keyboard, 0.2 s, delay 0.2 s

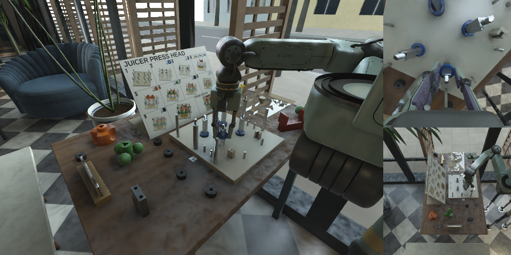R 98 344 505, 0 100 0, 95 0 -32, 31. Base. Camera 422, -1 54 84, 100 1 0

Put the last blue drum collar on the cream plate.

> f12 x8
